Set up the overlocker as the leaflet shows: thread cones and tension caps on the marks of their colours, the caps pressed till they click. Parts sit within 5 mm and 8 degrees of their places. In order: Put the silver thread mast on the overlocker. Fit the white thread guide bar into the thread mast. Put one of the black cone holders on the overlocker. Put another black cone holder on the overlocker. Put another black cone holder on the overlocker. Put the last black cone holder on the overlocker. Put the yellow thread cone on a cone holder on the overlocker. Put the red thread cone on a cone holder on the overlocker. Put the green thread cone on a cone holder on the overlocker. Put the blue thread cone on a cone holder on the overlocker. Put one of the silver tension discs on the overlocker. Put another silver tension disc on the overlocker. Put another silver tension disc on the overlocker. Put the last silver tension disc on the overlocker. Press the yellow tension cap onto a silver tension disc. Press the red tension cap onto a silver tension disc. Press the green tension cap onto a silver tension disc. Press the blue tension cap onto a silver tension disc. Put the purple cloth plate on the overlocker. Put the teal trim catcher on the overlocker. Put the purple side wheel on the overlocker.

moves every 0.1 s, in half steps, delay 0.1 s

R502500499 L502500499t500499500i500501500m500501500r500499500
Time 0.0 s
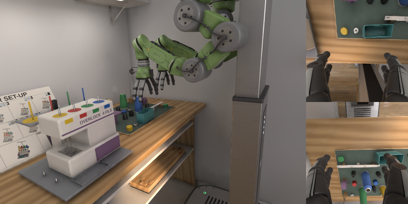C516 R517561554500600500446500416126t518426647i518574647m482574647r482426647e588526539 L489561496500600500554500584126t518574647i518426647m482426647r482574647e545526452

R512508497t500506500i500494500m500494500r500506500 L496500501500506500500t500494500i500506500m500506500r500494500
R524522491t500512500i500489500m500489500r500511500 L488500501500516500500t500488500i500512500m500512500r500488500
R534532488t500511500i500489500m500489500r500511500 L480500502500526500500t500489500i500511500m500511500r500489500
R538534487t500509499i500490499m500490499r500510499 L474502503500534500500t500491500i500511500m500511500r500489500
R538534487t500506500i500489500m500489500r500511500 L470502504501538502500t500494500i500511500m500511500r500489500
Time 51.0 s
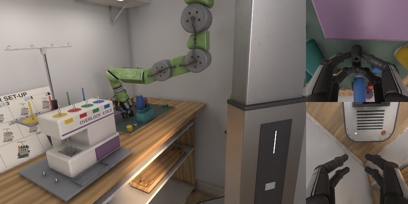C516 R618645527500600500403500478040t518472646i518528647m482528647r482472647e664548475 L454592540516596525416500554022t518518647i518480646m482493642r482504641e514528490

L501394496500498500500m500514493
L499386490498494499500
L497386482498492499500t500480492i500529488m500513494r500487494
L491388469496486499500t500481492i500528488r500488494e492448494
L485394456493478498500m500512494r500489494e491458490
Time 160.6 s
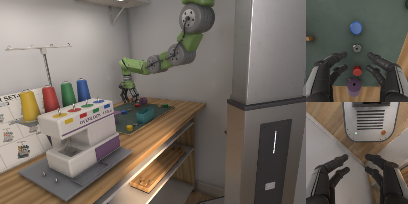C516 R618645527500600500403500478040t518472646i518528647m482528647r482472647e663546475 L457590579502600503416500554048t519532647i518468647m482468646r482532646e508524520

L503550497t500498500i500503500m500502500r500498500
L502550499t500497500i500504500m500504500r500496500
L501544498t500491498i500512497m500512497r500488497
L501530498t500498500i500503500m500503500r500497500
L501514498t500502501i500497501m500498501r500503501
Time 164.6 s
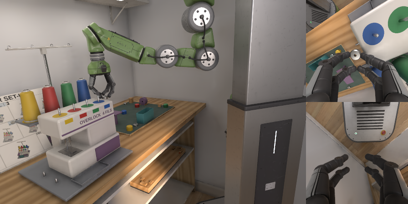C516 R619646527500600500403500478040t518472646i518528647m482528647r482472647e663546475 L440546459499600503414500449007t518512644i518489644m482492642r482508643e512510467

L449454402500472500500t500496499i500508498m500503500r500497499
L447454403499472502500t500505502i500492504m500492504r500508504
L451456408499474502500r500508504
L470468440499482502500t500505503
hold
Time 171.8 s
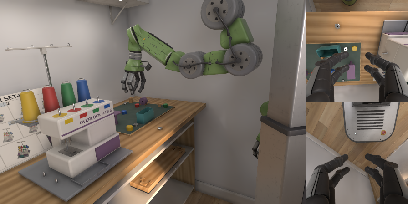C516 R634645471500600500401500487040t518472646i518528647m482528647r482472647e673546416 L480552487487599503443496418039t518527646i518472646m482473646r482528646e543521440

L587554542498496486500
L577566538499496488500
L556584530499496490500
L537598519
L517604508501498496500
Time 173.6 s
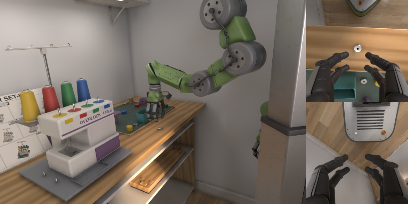C516 R634645471500600500401500487040t518472646i518528647m482528647r482472647e673546416 L500592497498600501447500415039t518527646i518472646m482473646r482528646e550537437

hold
L498518499
L497540497501502502500
L499554496
L499554498
L500542500
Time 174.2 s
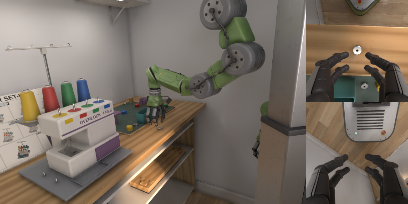C516 R634645471500600500401500487040t518472646i518528647m482528647r482472647e673546416 L500600497498600501446500416039t518527646i518472646m482473646r482528646e550541437

L501530498
L501516498
hold
Li500500501
Lt500501501
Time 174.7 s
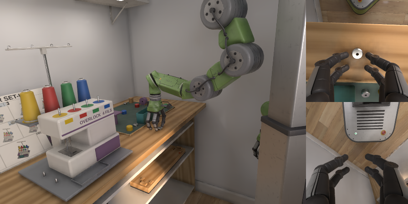C516 R634645471500600500401500487040t518472646i518528647m482528647r482472647e673546416 L499604497497600502446500416039t518527646i518472646m482473646r482528646e550542437

Lt500499501i500501501m500502500r500498500
Lt500493500i500507501m500507500r500492500
Lt500489500i500511501m500511500r500488500
Lr500494500
Lt500495500i500510500m500504500r500495500
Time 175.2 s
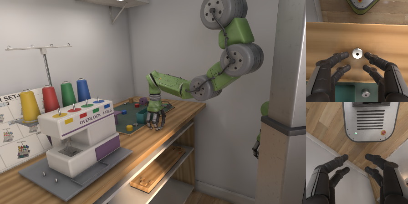C516 R634646471500600500401500487040t518472646i518528647m482528647r482472647e673546416 L500604497498600502446501416029t519520646i518474647m482480646r482520647e550542437

L500512494t500501500i500506500m500502500
Lt500497499i500506498m500503499r500496499
Lt500493498i500511497m500508497r500492497
L500508494t500490496i500515495m500512495r500488495
L501484496t500492497
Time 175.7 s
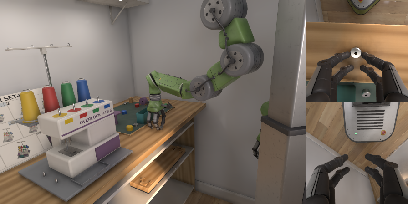C516 R634646471500600500401500487040t518472646i518528647m482528647r482472647e673546416 L500604497498600502446501416023t519516646i518478646m482486645r482514645e550542437

L502450499t500494499i500508498r500493498
L498414499t500497500i500504500m500504500
L492396494t500507503i500494504m500491504r500509504
L479392485501500502500m500491504
L474412482
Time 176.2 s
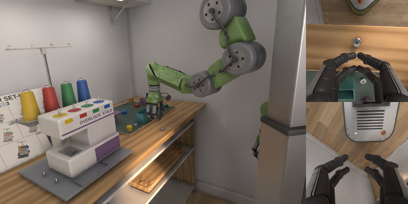C516 R634645471500600500401500487040t518472646i518528647m482528647r482472647e673546416 L499590496497600502446500416003t518509644i518490644m482492644r482508644e550537437

L484454488t500503501
L495486497498500501500
hold
hold
L510492499t500502500i500498500m500498500r500502500
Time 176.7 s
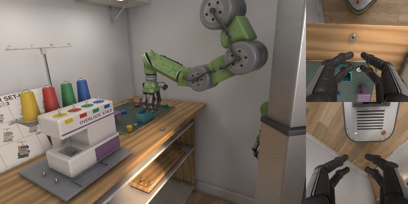C516 R634645471500600500401500487040t518472646i518528647m482528647r482472647e673546416 L495579494496600502446499416016t518516646i518484646m482484646r482515646e548532438

L520492498t500507500i500493500m500492500r500508500
L530526498499500498500t500512500i500488500m500488500r500512500
L536562496499498496500
L530568498t500505500
L518550499
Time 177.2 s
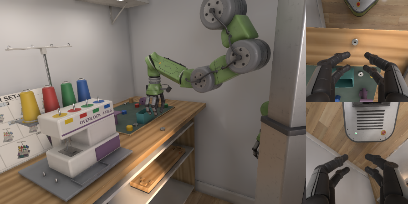C516 R634645471500600500401500487040t518472646i518528647m482528647r482472647e673546416 L502586494497600501447499415038t518528646i518473646m482473646r482526646e552535435

L508530500
L504516499
hold
hold
hold
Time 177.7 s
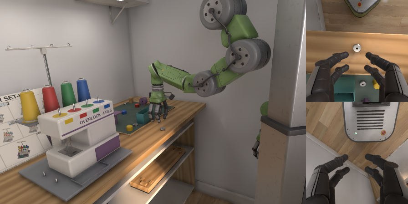C516 R634645471500600500401500487040t518472646i518528647m482528647r482472647e673546416 L503592494497600501447500415040t518528646i518472646m482472646r482528646e553537434

L500520500
L500540500502502499500
L502552499
L499552498
L499544498500500500500
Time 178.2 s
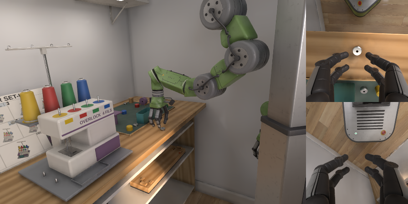C516 R634645471500600500401500487040t518472646i518528647m482528647r482472647e673546416 L503600494498600502446500416040t518528646i518472646m482472646r482528646e553540434

L501530498
L502514499
Li500500501
hold
hold
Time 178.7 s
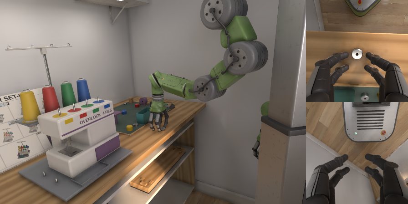C516 R634645471500600500401500487040t518472646i518528647m482528647r482472647e673546416 L503604494498600501446500416040t519528646i518472646m482472646r482528646e553541434

L503504497
L503500497
L503500497t500499501i500499501
L503504497
Li500499501
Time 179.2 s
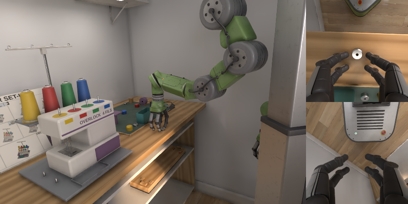C516 R634645471500600500401500487040t518472646i518528647m482528647r482472647e673546416 L503604494498600502446500416039t518528647i518473647m482472646r482528646e553541434

Li500499501
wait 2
L503504497t500493499i500506500m500505500r500495500
Lt500488499i500511500m500511500r500489500
L503504497t500497499i500503499m500502500r500498500
Lt500495498i500510497m500507498r500493498
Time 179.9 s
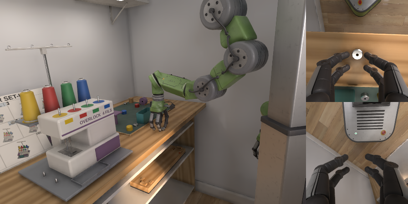C516 R634645471500600500401500487040t518472646i518528647m482528647r482472647e673546416 L504604494498600502446501416031t518522647i518475647m482476646r482523647e553541433

Lt500493497i500514495m500511496r500489496
Lt500490497i500515496m500513496r500487496
hold
Lm500504499r500496499
L501500498m500501500r500499500
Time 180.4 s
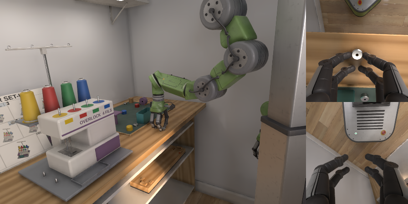C516 R634645471500600500401500487040t518472646i518528647m482528647r482472647e673546416 L504604494498600502446500416024t518520646i518479646m482490642r482509642e553541433

L501492498
L501480498
L500462500
L502456499
L500468500
